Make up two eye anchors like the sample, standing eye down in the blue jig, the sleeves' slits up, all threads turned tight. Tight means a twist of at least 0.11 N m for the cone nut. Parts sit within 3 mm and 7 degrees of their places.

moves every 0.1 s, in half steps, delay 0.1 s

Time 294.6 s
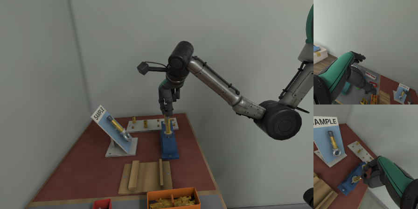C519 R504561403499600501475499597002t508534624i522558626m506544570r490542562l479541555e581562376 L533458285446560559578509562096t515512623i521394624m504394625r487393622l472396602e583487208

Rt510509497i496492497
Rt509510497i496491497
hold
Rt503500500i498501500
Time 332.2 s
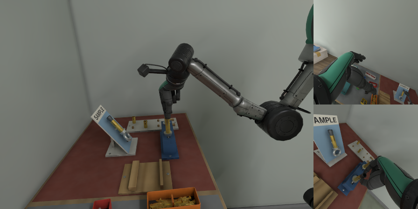C519 R505562403499600501475499597010t517529625i516563626m506544570r490542562l479541555e582562375 L533458285446560559578509562096t515512623i521394624m504394625r487393622l472396602e583487208

Rt488502500i510498500
Rt487506500i512495500
Rt492507499i509494499
Rt499508499i502493499
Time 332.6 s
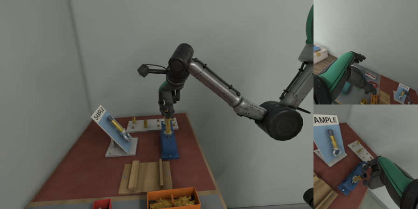C519 R505562403499600501475499597004t503533624i529559626m506544570r490542562l479541555e582562375 L533458285446560559578509562096t515512623i521394624m504394625r487393622l472396602e583487208

Rt505509499i496491498
Rt508510499i494490498
Rt509506499i496493498
Ri496494498
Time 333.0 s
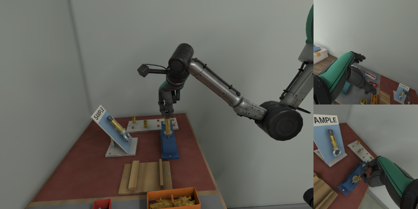C519 R504562403499600501475499597000t505537624i526555626m506544570r490542562l479541555e582562375 L533458285446560559578509562096t515512623i521394624m504394625r487393622l472396602e583487208

Rt509505499i496494497
Rt509506498i495494497
Rt509507498i495493497
Rt510507498i495493497
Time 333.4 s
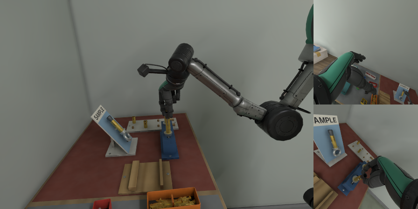C519 R504562403499600501475499597002t508534624i522558626m506544570r490542562l479541555e582562375 L533458285446560559578509562096t515512623i521394624m504394625r487393622l472396602e583487208

Rt510509497i496492497
Ri497491497
Rt508511497
Rt503499500i498501500
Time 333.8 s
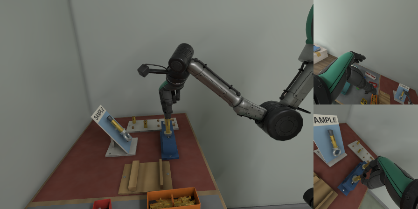C519 R505562403499600501475499597004t515533625i516560626m506544570r490542562l479541555e582562375 L533458285446560559578509562096t515512623i521394624m504394625r487393622l472396602e583487208

R500500500t502496500i499504500
Rt501496499i500505499
Rt497497499i503503499
Rt491500500i509500500
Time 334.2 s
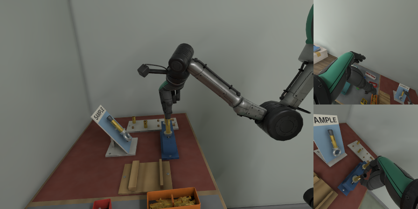C519 R505562403499600501475499597010t516529624i517564625m506544570r490542562l479541555e582562375 L533458285446560559578509562096t515512623i521394624m504394625r487393622l472396602e583487208

Rt487504500i512496500
Rt488507500i510494500
Rt495508500i504493500
Rt503509500i498491499
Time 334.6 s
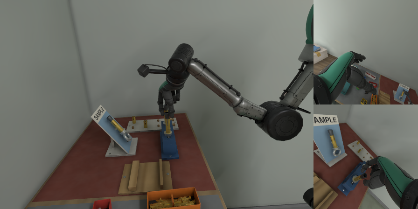C519 R505562403499600501475499597002t502534624i529559626m506544570r490542562l479541555e582562375 L533458285446560559578509562096t515512623i521394624m504394625r487393622l472396602e583487208

Rt508510499i494490498
Rt509506499
hold
Rt508505499i496494497
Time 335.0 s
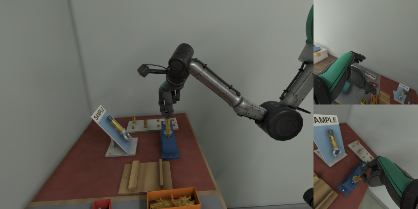C519 R505562403499600501475499597000t506537624i526556626m506544570r490542562l479541555e582562375 L533458285446560559578509562096t515512623i521394624m504394625r487393622l472396602e583487208

Rt509506499i496494497
Rt510506498i495494497
Ri495493497
Rt510508497i495492497
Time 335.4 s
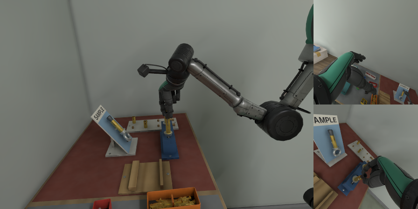C519 R505562403499600501475499597003t509534625i521559626m506544570r490542562l479541555e582562375 L533458285446560559578509562096t515512623i521394624m504394625r487393622l472396602e583487208

Rt509509497
Rt509510497i498491497
Rt504500500i498501500
Rt502498500i498503500
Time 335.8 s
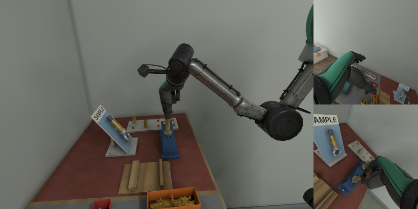C519 R505562403499600501475499597005t516532625i516560626m506544570r490542562l479541555e582562375 L533458285446560559578509562096t515512623i521394624m504394625r487393622l472396602e583487208

Rt501496499i499505499
R500500500t499497499i501504499
Rt493499500i506502500
Rt488503500i511498500
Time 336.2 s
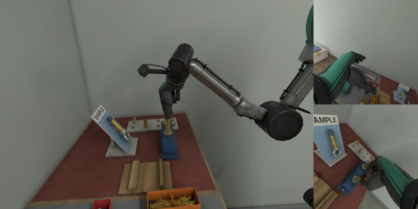C519 R505562403499600501475499597011t514528624i518564625m506544570r490542562l479541555e582562375 L533458285446560559578509562096t515512623i521394624m504394625r487393622l472396602e583487208

Rt487506500i512494500
Rt493507500i507493500
Rt500508499i500492499
Rt507510499i496490498
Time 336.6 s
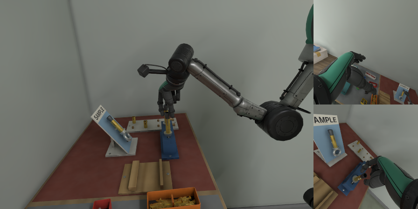C519 R505562403499600501475499597000t503536624i528557625m506544570r490542562l479541555e582562375 L533458285446560559578509562096t515512623i521394624m504394625r487393622l472396602e583487208

Rt508509499i494490498
Rt509505500i496493498
Rt508505499i496494497
Rt509505499i496494497
